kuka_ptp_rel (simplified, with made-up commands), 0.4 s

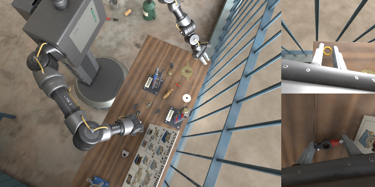R joints 91 35 -128 89 -52 1 -145, 534 -327 789, 0 0 -100, 94 35 0, 72. L joints 74 27 -121 53 -4 -10 -69, 790 301 791, 75 -16 -64, -21 -98 0, 24. Torso joints 743. Base. Camera 610 -393 2016, -11 23 -97, 91 41 0

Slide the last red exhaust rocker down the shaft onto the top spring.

R: PTP_REL {A1 6.40, A2 -3.18, A3 7.06, A4 9.21, A5 -9.68, A6 1.77, A7 33.08}
R: GRIP(62.3)
L: PTP_REL {A1 13.21, A2 10.29, A3 -2.48, A4 23.91, A5 -5.44, A6 -5.21, A7 -0.73}
L: GRIP(1.2)
SET_torso({t1 2.5})
